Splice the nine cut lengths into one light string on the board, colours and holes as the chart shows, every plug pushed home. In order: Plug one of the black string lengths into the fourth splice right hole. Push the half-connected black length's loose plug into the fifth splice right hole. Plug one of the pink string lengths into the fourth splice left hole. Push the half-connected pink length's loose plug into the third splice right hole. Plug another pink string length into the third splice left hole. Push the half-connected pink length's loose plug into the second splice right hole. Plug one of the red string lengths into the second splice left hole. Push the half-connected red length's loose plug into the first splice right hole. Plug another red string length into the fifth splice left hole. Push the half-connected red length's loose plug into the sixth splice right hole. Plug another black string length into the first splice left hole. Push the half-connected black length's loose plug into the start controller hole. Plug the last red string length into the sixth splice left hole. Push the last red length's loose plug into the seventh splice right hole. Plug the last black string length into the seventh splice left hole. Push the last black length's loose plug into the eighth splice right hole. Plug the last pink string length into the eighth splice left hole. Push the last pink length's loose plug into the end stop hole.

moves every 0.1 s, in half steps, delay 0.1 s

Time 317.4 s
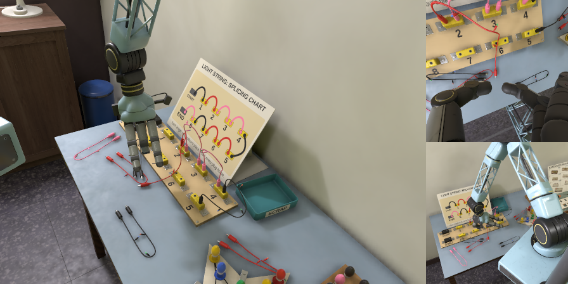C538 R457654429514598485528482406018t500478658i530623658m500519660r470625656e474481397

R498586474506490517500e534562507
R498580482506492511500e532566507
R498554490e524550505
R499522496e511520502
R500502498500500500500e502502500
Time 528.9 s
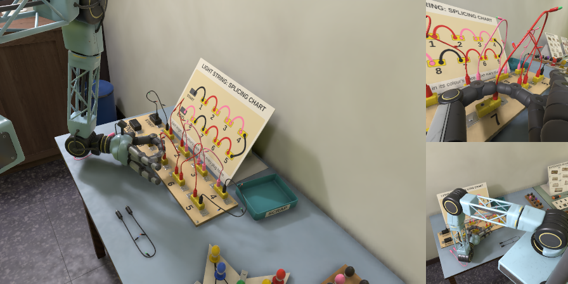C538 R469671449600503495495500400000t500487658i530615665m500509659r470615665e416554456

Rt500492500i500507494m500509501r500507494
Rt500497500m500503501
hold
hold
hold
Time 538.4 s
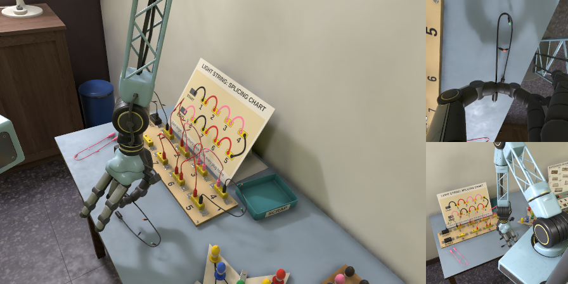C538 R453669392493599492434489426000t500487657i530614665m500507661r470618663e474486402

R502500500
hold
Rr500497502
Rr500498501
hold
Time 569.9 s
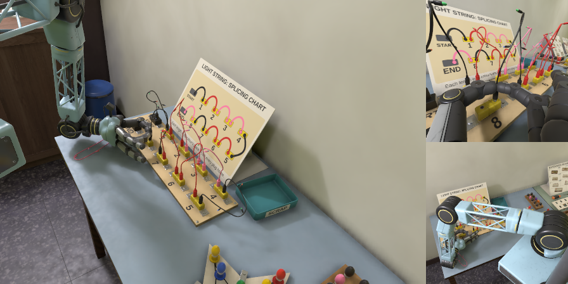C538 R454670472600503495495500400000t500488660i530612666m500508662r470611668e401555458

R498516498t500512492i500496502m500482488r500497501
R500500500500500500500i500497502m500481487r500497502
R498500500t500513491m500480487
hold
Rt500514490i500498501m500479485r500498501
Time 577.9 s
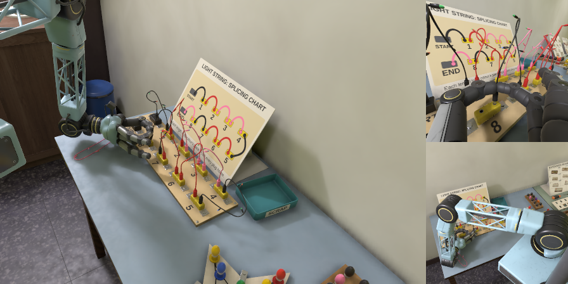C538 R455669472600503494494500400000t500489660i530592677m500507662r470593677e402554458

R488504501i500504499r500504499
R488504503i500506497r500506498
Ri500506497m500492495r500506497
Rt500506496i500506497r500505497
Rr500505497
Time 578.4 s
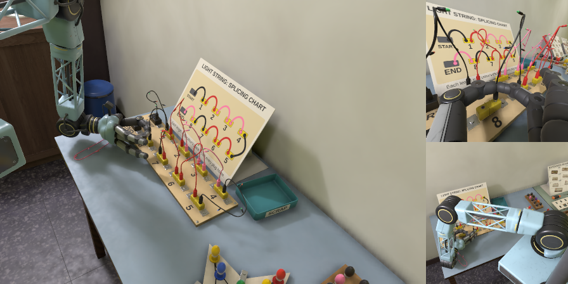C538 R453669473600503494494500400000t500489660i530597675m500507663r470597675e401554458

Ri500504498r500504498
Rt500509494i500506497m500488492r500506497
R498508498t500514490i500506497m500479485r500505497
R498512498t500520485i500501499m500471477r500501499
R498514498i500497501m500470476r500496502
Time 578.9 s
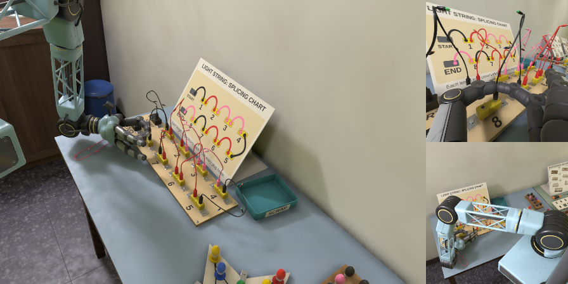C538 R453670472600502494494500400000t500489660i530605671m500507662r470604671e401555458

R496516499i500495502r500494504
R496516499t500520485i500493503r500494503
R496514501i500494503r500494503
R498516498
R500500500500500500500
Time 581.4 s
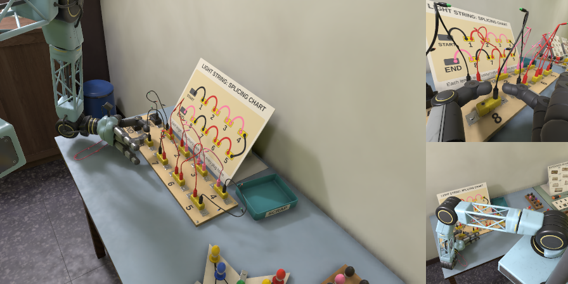C538 R452670473600503494494500400018t500479658i530624658m500520660r470624657e400555458

R476476501
R474464502
R474454502
R473446500500500500500
R482456502e453452502
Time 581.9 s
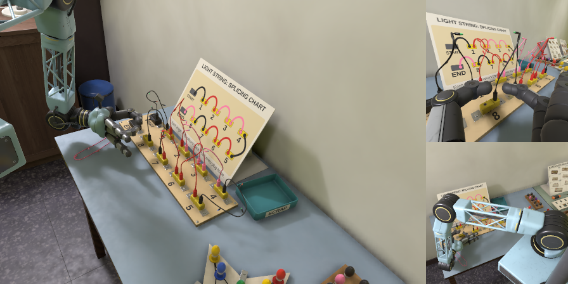C538 R445661473600503495495500400018t500479658i530624658m500520660r470624657e398548459

R492480502e455474501
R496496501
hold
hold
hold
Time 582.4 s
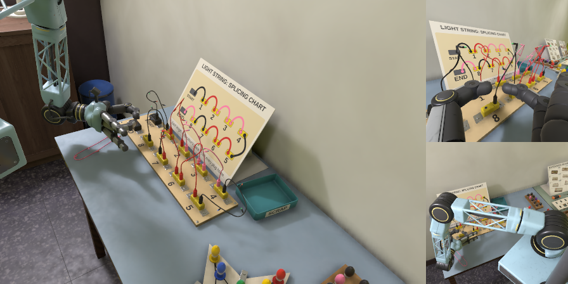C538 R443657473600503494494500400018t500479658i530624658m500520660r470624657e392542459

hold
R500500500
hold
hold
hold
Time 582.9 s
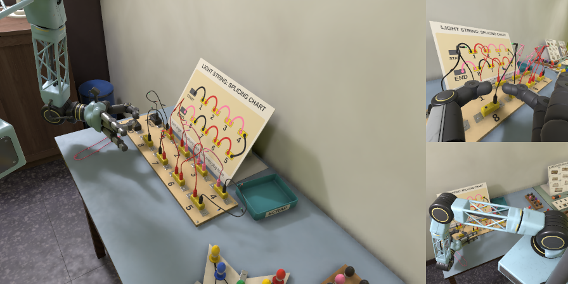C538 R443657473600503494494500400018t500479658i530624658m500520660r470624657e391542459

R496486501477498509500
R492474500455494518500
R492468500448492523500
R494470499448492523500
R494470501449490521500
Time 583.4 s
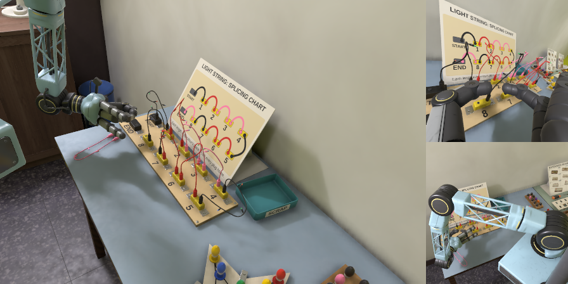C538 R441652473599515496501468405018t500479658i530624658m500520660r470624657e394532458

R492470502449488521500
R492472502449486521500
R490476500449484521500
R492482500449482521500
R490486502451480521500
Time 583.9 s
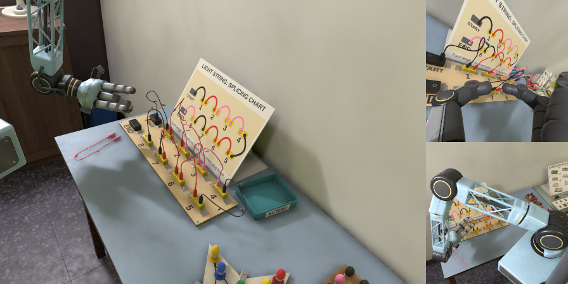C538 R439645474594533498523430433018t500479658i530624658m500520660r470624657e401514454

R490492502451478521500
R488496501451476521500
R488498501453474520500
R488498501455472520500
R488496503457470519500
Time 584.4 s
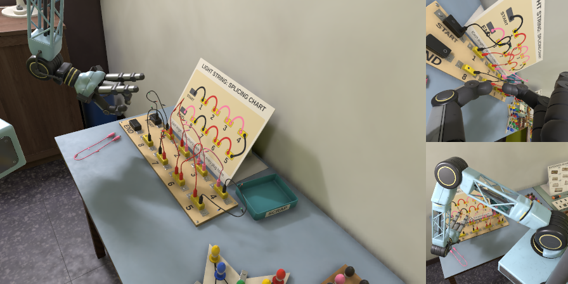C538 R435644474587550500549415478018t500479658i530623658m500520660r470624657e407502449

R488498501457468519500
R488498501457466519500
R488498501459464517500
R490496502461464517500e534472478
R488498503461462519500
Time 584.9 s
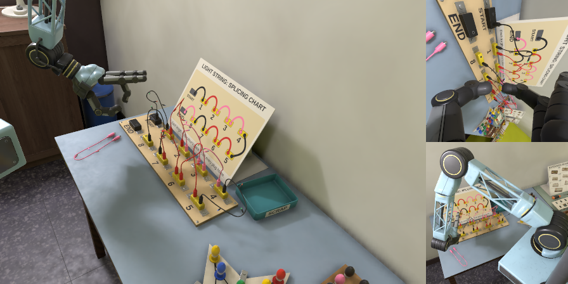C538 R431644475576565503561427530018t500479658i530623658m500520660r470624657e414494444

R490498502463460518500
R490498500465458518500
R488498501467458517500
R490496500467456517500
R488498501469454517500
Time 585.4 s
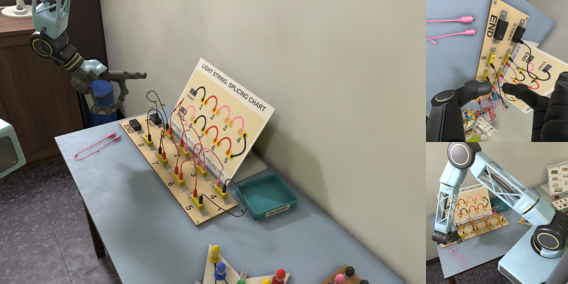C538 R428644475563578506550454573018t500479658i530623658m500520660r470624657e422487438

R490498500471454516500
R490498502473454516500
R490498502475452516500
R488498501477450515500
R490500500479448515500
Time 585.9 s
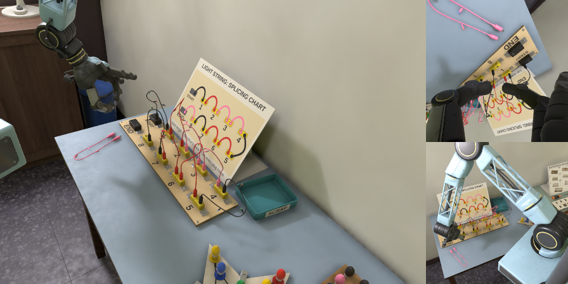C538 R424644476547588509514482597018t500479658i530623658m500520660r470624657e429481432

R490504500481448514500
R490510502483448514500
R492522502484448514500e540510487
R492532502486446513500
R496542501488446513500
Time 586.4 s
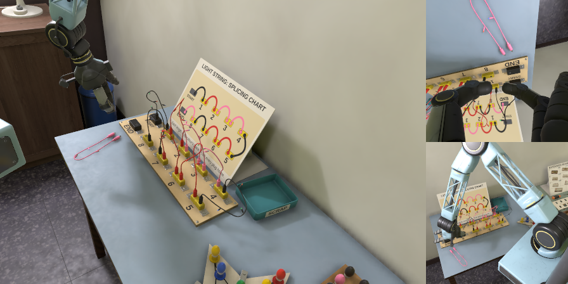C538 R421647476530595513466498594018t500479658i530623658m500520660r470624657e437479427

R496548499490446512500
R494552499492446512500
R494552501494446511500
R496554501498450511500
R496556499500456508500e532548507
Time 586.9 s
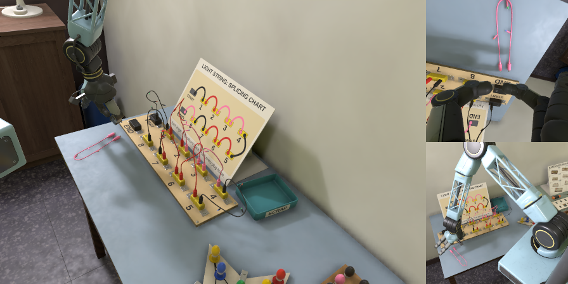C538 R419661477512598516424499565018t500479658i530623658m500520660r470624657e445488428

R496560499499466506500e531554512
R498560500501476506500e512548518
R500538500501488504500
hold
R502498500
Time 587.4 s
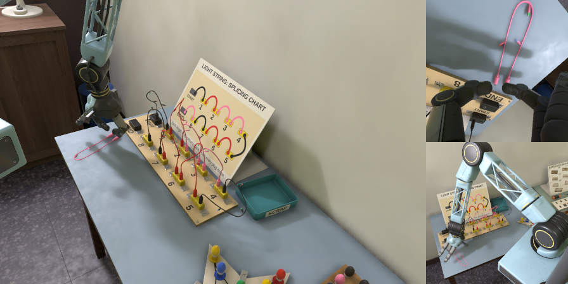C538 R418674477503598517411495545018t500479658i530623658m500520660r470624657e448500432

hold
R500500500500500500500
hold
hold
hold
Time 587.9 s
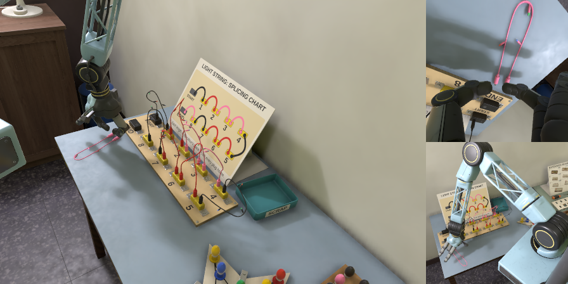C538 R418674476503598518411495545018t500479658i530623658m500520660r470624657e449500432

hold
hold
hold
hold
hold
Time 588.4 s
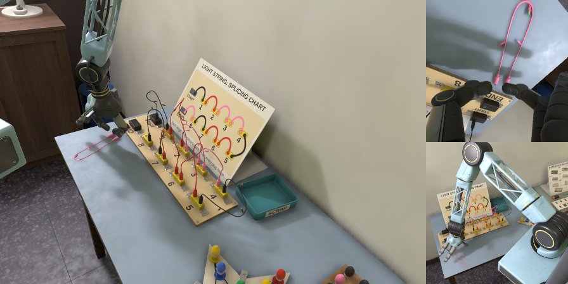C538 R418674477503598518411495545018t500479658i530623658m500520660r470624657e449500432

R494524501500498500500e485516517
R489546504500496500500e484538528
R487552505e500546520
R496544501502498500500e511546512
R500532498e513536505
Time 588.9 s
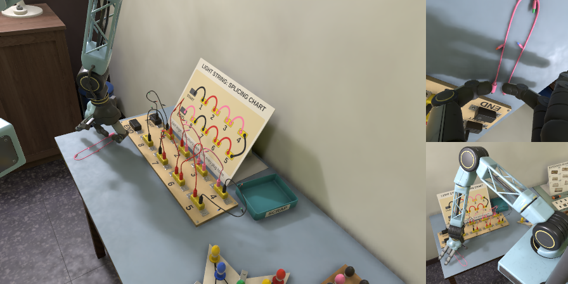C538 R416683477503598517410495543018t500479658i530623658m500520660r470624657e447506436

R500524500e515526501
R500514500e508516500
Re506504499
hold
Rt500499502
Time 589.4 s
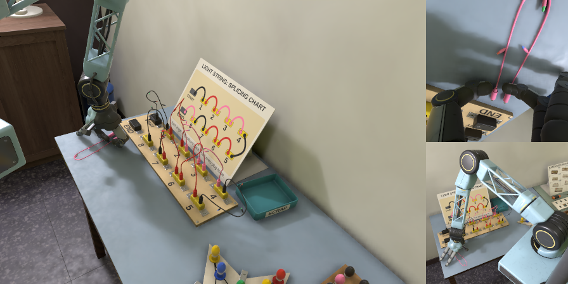C538 R416687477503598518410495543017t500479657i530623658m500520660r470624657e448512437

hold
Rt500498502
hold
Rt500502501m500497500
Rt500504501m500496500
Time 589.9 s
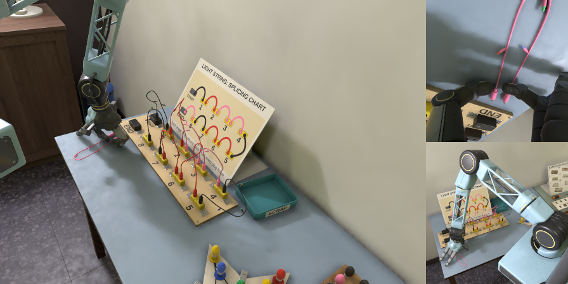C538 R416687477503598518410495543017t500479657i530623658m500520660r470624657e448512437

Rm500496500
Rt500503501m500496500
Rt500503501m500496500
Rm500496500
Rt500503501m500496500
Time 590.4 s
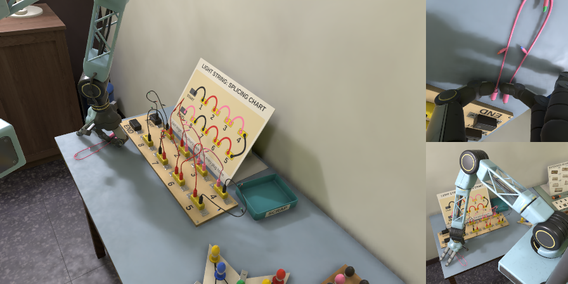C538 R416687477503598518410495543007t500484657i530623658m500514660r470624657e448512437

Rt500503501m500496501
Rt500503501m500496501
Rt500503501m500495500
Rt500503501m500495500
Rt500504501m500495500
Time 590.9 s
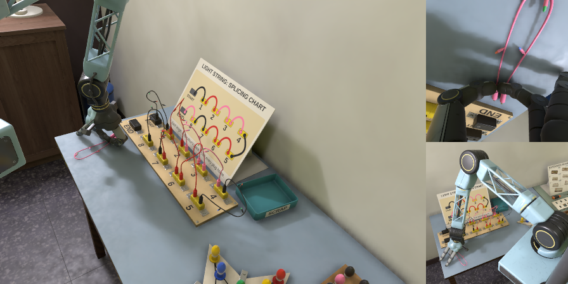C538 R416687477503598518410495543000t500488657i530623658m500509660r470624657e448512437

Rt500499501m500499500
Rt500502499i500499500m500494497r500499501
Ri500499501r500498502
Ri500499501r500497502
Rt500503499r500497502
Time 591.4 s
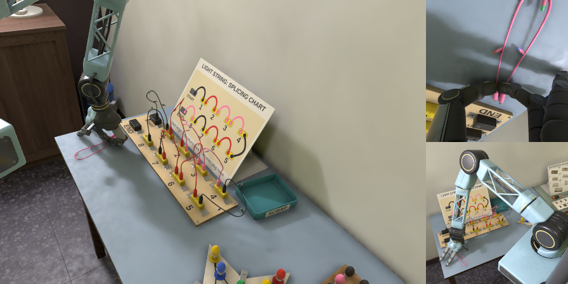C538 R416687477503598518410495543000t500488657i530620661m500508660r470623658e448512437

Ri500500499
Ri500499501r500497503
hold
Ri500497503
Ri500499501r500501499
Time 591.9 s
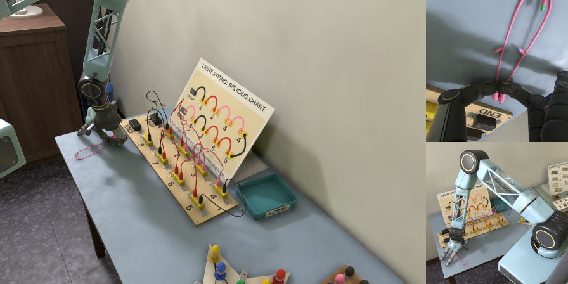C538 R416687477503598518410495543000t500488657i530621660m500508660r470619662e448512437

R500498500
R500486500e482480504
R500468500r500502498e460458506
R498450500r500502498
R498438498i500499500r500501499
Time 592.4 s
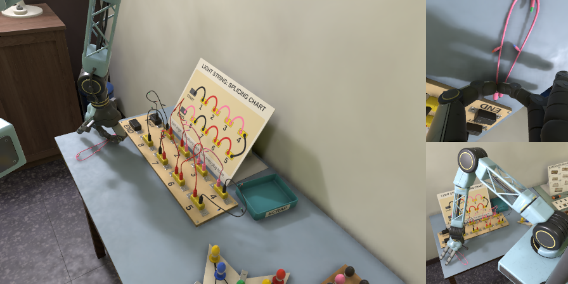C538 R416682477503598519410495543000t500488658i530620661m500508661r470617663e445507438

R502430500i500499501
R500446500
R498474500i500497502
Ri500499500
hold
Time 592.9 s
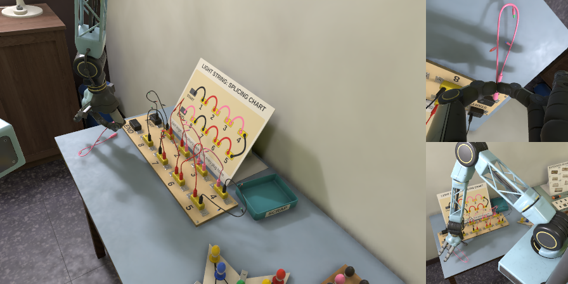C538 R416670477503598519410495543000t500488658i530617664m500508661r470615665e436492435

Ri500497502
hold
hold
Rr500503498
hold
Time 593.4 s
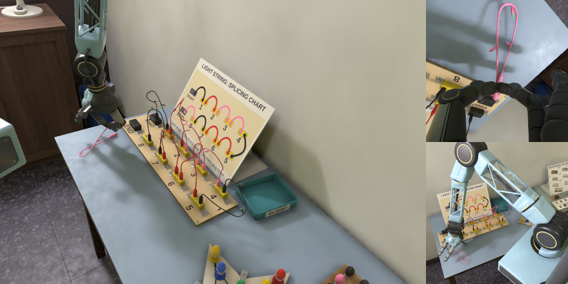C538 R416670477503598518410495543000t500488658i530614666m500508661r470615665e435491436

hold
hold
hold
hold
hold
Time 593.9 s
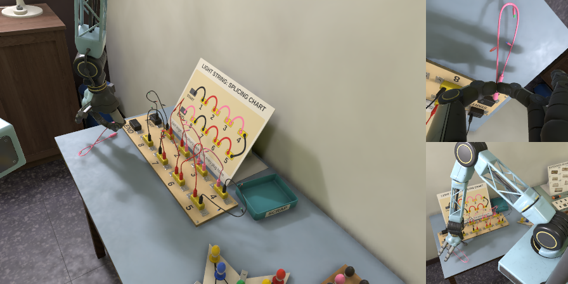C538 R416670477503598518410495543000t500488658i530613666m500508661r470618663e435491436

hold
hold
hold
hold
hold
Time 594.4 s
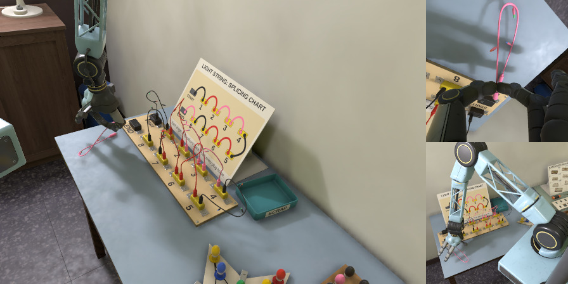C538 R416670477503598518410495543000t500488658i530613666m500508661r470618663e435491436

hold
hold
hold
hold
hold
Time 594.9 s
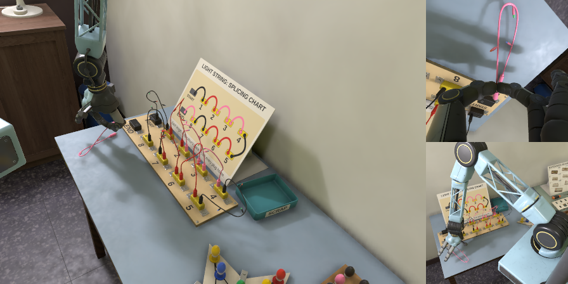C538 R416670477503598518410495543000t500488658i530613666m500508661r470618663e435491436

hold
hold
hold
hold
hold
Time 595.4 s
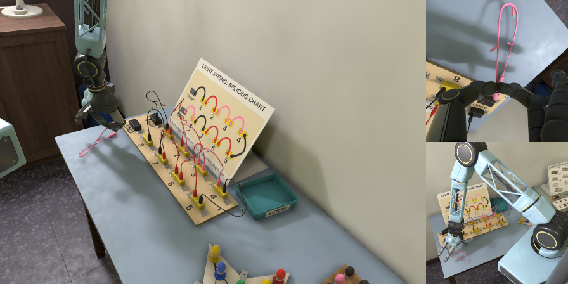C538 R416670477503598518410495543000t500488658i530613666m500508661r470618663e435491436

hold
hold
hold
hold
hold
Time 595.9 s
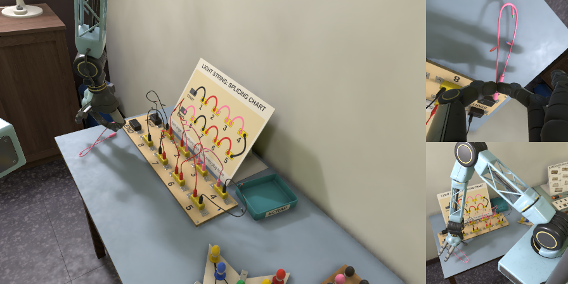C538 R416670477503598518410495543000t500488658i530613666m500508661r470618663e435491436

hold
R500464500
R500428500
R498426498
R498456500e433452494
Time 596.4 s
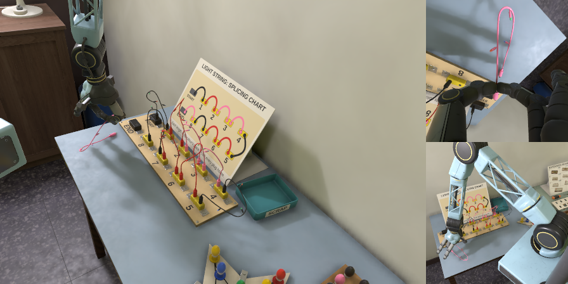C538 R416660477503598519410495543000t500488658i530613666m500508661r470618663e429483434

R502480500e456476497
R502484500i500501500e469484498
R500484498e473484498
R500482498i500499500e475484497
R500486500i500503498e469488498
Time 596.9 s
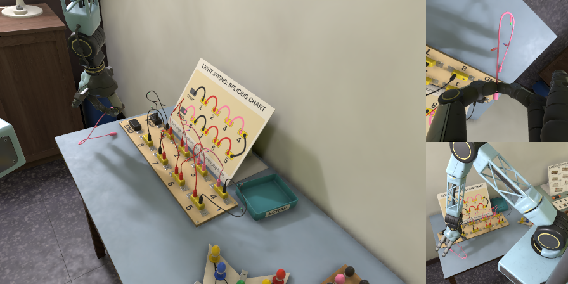C538 R416654477503598518410495543000t500488658i530615665m500508661r470618663e418475432

R500488502i500503498e442488504
R498486500i500499500e410488511
R498480500i500501499e399486507
R501478496498500498500i500501499e411486503
R499478496i500499501e440488497
